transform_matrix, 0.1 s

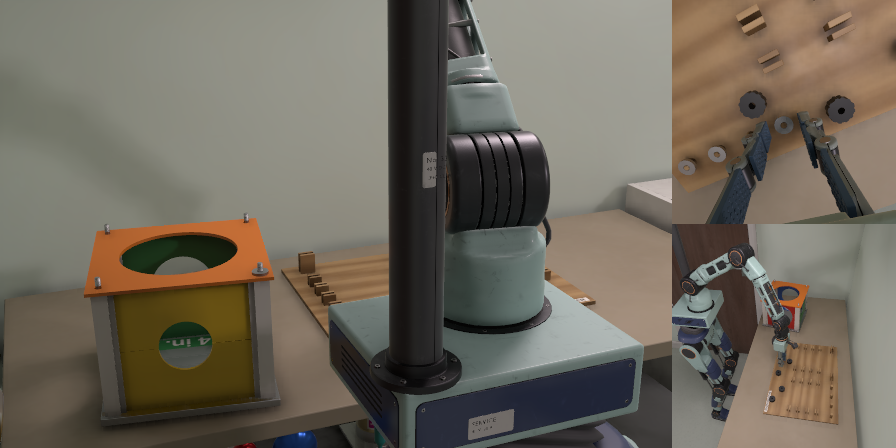R 517 -167 48, 1 1 -100, -21 -98 -1, 38. Base. Camera -786 460 696, 89 -31 -33, -34 -94 -2
matrix: 0.979 -0.205 0.009 0.517 -0.205 -0.979 0.006 -0.167 0.008 -0.008 -1.000 0.048; gripper: 0.038
base: 0.000 0.000 0.000

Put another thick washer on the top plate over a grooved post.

matrix: 0.979 -0.206 0.012 0.517 -0.206 -0.979 0.006 -0.167 0.011 -0.008 -1.000 0.038
